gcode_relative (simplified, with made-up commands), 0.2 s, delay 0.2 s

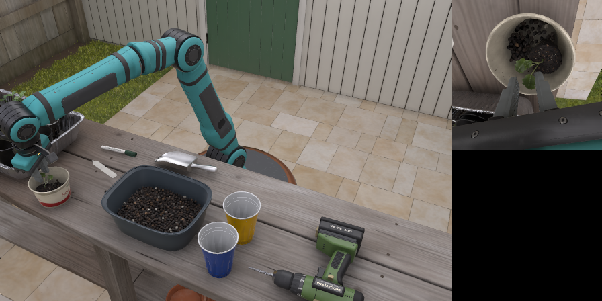R 738 -250 86, -17 -17 -97, 96 18 -20, 25. Camera 1334 675 922, -69 -37 -62, -46 89 -2

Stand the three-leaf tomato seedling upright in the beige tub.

G91 G1 X0.0 Y0.0 Z0.0 A0.0 B0.0 C0.0 S44.2
